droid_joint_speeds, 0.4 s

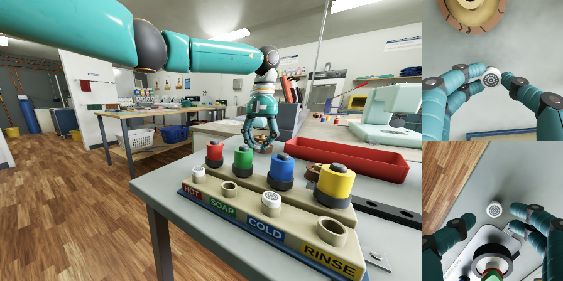R joints 118 64 -113 117 106 -61 18, 399 -177 68, 1 0 -100, 66 75 1, 40, tips 0 -29 146, 12 28 147, -12 28 146. L joints 84 55 -69 70 -90 89 -56, 568 273 51, 0 -1 -100, 3 -100 1, 17, tips 0 17 145, 12 -17 146, -12 -16 146. Torso joints 484. Base. Camera 172 68 187, 66 70 -28, 73 -68 0

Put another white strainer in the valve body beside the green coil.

[0.00, 0.00, 0.00, 0.00, 0.00, 0.00, 0.00, 0.68, 0.000, 0.000, 0.000, 0.000, 0.000, 0.000, 0.000, 0.000, 0.000, 0.28, 0.18, 0.12, 0.25, 0.18, 0.35, 0.18, 0.99, 0.000, -0.003, -0.001, 0.000, 0.000, 0.000, 0.000, 0.000, 0.000, 0.000, 0.000, 0.000, 0.000]
